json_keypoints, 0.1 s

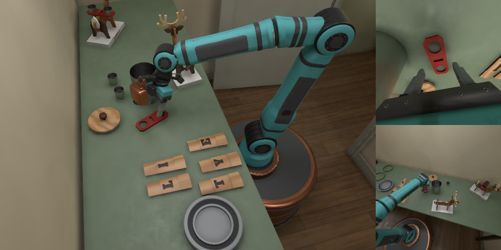R 548 -87 66, 31 13 -94, -38 92 0, 68. Camera 628 664 894, -18 -60 -78, -96 29 0
{"arm": {"points": [510.2, -102.7, 178.6, 564.6, -127.9, 65.7, 530.7, -46.4, 65.7]}}

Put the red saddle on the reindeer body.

{"arm": {"points": [512.1, -102.1, 169.6, 566.6, -127.4, 56.7, 532.7, -45.8, 56.7]}}
